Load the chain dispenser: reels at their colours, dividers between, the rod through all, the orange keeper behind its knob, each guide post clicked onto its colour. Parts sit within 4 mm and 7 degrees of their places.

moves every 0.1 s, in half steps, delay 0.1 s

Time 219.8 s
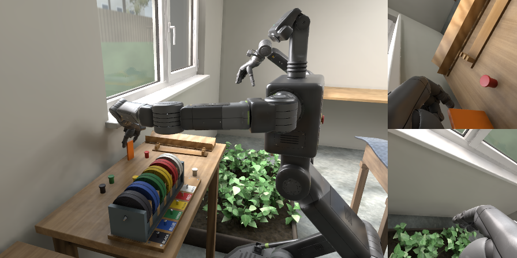C519 R579558620500600500439500579096t515488623i521606624m504606625r487607622l472604602e660553601 L431613525467593516456500410035t515489625i515422626m506457574r490460567l479461560e484557439

Lt500496500i500505500
Lt500496500i500506500
Lt500496500i500506500
Lt500495500i500506500
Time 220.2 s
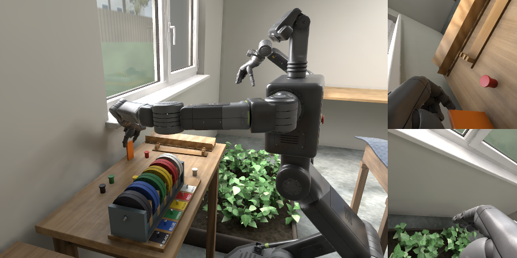C519 R579558620500600500439500579096t515488623i521606624m504606625r487607622l472604602e660553601 L431613525467593516456500410027t515484625i515428626m506457574r490460567l479461560e484557439

Lt500495500i500506500
Lt500498499i500503499r500500499
Lt500494499i501507498m500500498r500500498l500500498
Lt501489498i502511497m500500497r500500497l501500497
Lt501487498i502511497m500500497r500500497
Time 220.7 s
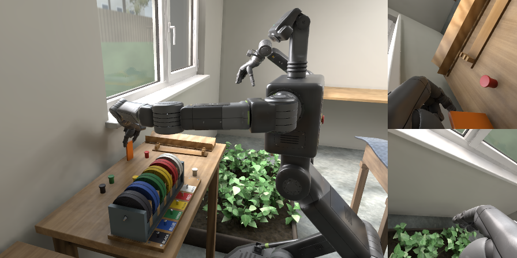C519 R579558620500600500439500579096t515488623i521606624m504606625r487607622l472604602e660553601 L431613525467593516456500410024t515483624i515432625m506457574r490460566l479461559e484557439

Lt501487498i501512497m500500497r500500497l501499497
Lm500500497r500500497
Lm500500497r500500497l500500498
Lm500500497r500500497l500500498
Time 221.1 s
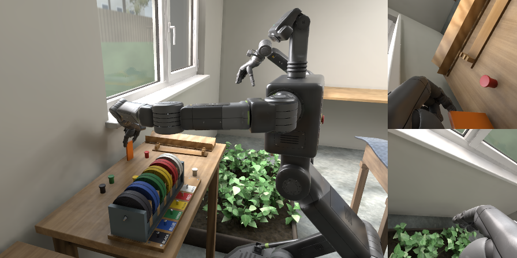C519 R579558620500600500439500579096t515488623i521606624m504606625r487607622l472604602e660553601 L431613525467593516456500410023t515482624i515432625m506456570r491460562l479460556e484557439

hold
Lm500500497r499499497l500499498
hold
L502494498m500500497l500499498
L504478498500498502500
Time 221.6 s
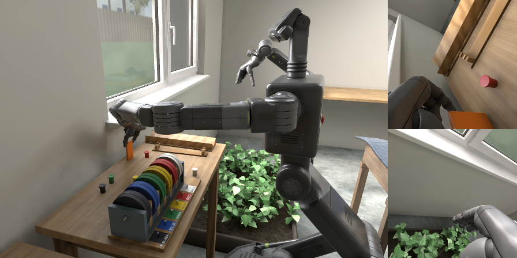C519 R579558620500600500439500579096t515488623i521606624m504606625r487607622l472604602e660553601 L431613525467593516456500410023t515482624i515432625m506456565r490459558l479459552e484557439

L506460496498494502500m500499498r500499499l500499499
L516456493496482504500
L528464491494470506500
L538472490494462508500t500487498m500499500r500498499
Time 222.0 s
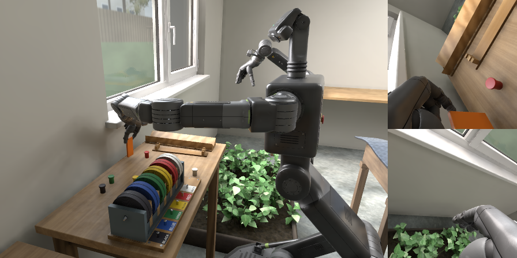C519 R579559620500600500439501579096t515488623i521606624m504606625r487607622l472604602e660553601 L433607524464592512463497407024t515482624i515432625m506455563r490458557l478458551e484551434

L538474490496460508500e507420470
L538476490496460508500
L538476488494460508500
L538476490494460506500
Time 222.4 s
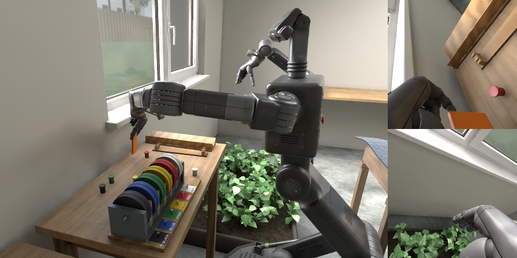C519 R579558620500600500439500579096t515488623i521606624m504606625r487607622l472604602e660553601 L440603522456590499488493401024t515482624i515432625m506455563r490457556l478458551e486535431

L538476490494458506500e517438513
L536476490494458508500e511464514
L534476489494458508500e511468516
L532474491494458508500
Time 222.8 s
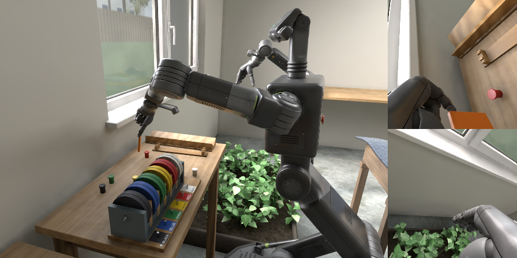C519 R579558620500600500439501579096t515488623i521606624m504606625r487607622l472604602e660553601 L447598520454587482516488402024t515482624i515432625m506455563r490457556l478458551e488526433

L532476491494458508500
L536476492494458508500
L534474491494460510500
L534476491494460510500
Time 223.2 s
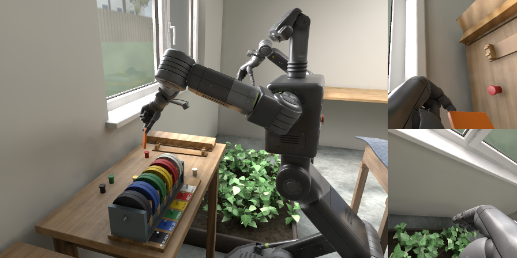C519 R579558620500600500439500579096t515488623i521606624m504606625r487607622l472604602e660553601 L453594518456584467542487410024t515482624i515432625m506455563r490457556l478458551e491520440

L534476489494460508500
L534478491494460508500e522472551
L532476491494460508500
L532476491492460508500
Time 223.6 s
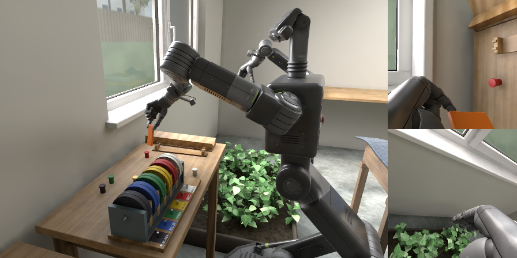C519 R579558620500600500439500579096t515488623i521606624m504606625r487607622l472604602e660553601 L459590516461580455563487423024t515482624i515432625m506455563r490457556l478458551e493516446

L532476489494460508500e514496545
L532476489494460508500e508508542
L530480489494462508500
L524482491494470506500
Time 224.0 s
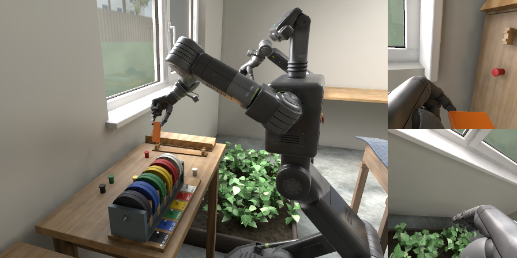C519 R579558620500600500439500579096t515488623i521606624m504606625r487607622l472604602e660552601 L467585514472576441583489446024t515482624i515432625m506455563r490457556l478458551e497515456

L518488493496478504500
L510492496498488502500
hold
hold
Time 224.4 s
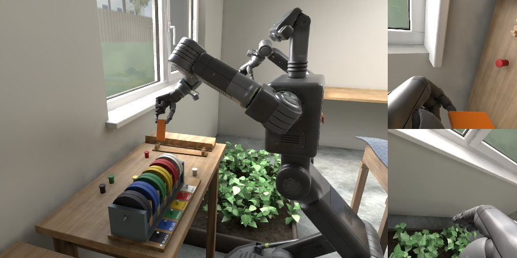C519 R579559620500600500439500579096t515488623i521606624m504606625r487607622l472604602e660552601 L470583513478574436590491457024t515482624i515432625m506455563r490457556l478458551e498514459

hold
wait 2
L498500498
hold
hold
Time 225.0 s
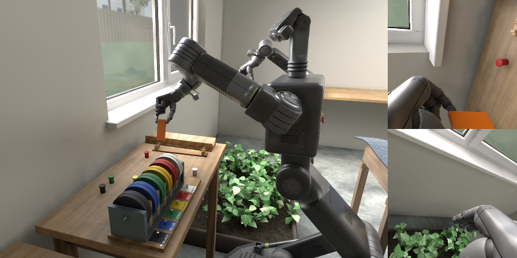C519 R579558620500600500439500579096t515488623i521606624m504606625r487607622l472604602e660552601 L470583513478574436590490457024t515482624i515432625m506455563r490457556l478458551e498514459

hold
B499500501
B491498511
B478496529
